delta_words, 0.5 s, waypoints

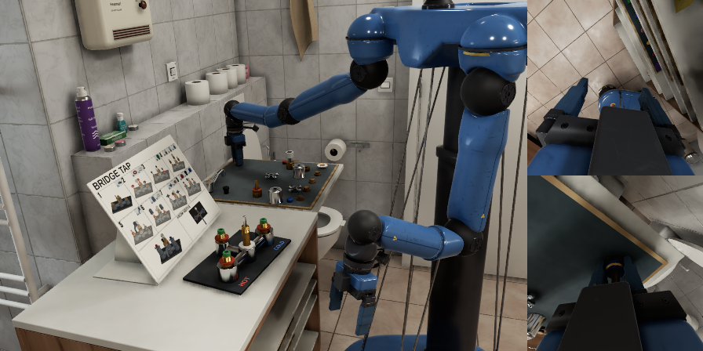R -153 661 1932, 0 100 0, -42 0 91, 32. L 147 711 923, -18 98 -9, -44 0 90, 94. Base. Camera 1564, -2 36 93, 100 7 0

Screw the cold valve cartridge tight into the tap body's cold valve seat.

R left 1 up 123 close 11 L up 123 away 1 B500500500
